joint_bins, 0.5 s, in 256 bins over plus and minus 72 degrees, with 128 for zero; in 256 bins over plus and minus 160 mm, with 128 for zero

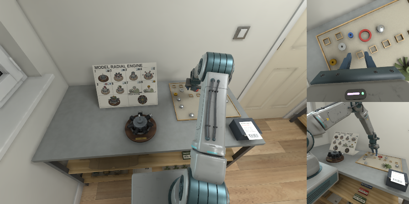R joints 17 54 0 82 -5 19 7, 727 -205 78, 41 -15 -90, -33 -94 0, 40. Torso joints 518. Base. Head -5 48. Camera 2 144 768, 67 -6 -74, -9 -100 0

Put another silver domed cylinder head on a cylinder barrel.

138 142 126 115 128 100 126 94 128 128 128 128 128 128
